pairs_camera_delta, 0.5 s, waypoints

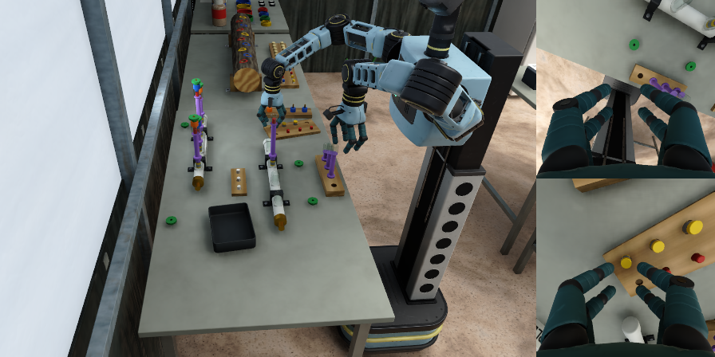R 13 -224 1701, -2 80 60, 98 12 -13, 29, tips 19 -22 131, 19 23 131, -19 22 131, -19 -22 131. L 228 -104 1262, -3 79 61, -46 -55 70, 37, tips 19 27 131, 19 -27 131, -19 -26 131, -19 26 131. Base. Camera 904, 2 -79 -61

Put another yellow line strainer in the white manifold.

R: position x=+1 y=+16 z=+12 grip=-9 thumb thumb_x=+0 thumb_y=+4 thumb_z=+0 index index_x=+0 index_y=-5 index_z=+0 middle middle_x=+0 middle_y=-5 middle_z=+0 ring ring_x=+0 ring_y=+5 ring_z=+0 | L: position x=+0 y=+0 z=+0 grip=+1 thumb thumb_x=+0 thumb_y=+0 thumb_z=+0 index index_x=+0 index_y=-1 index_z=+0 middle middle_x=+0 middle_y=+0 middle_z=+0 ring ring_x=+0 ring_y=+0 ring_z=+0
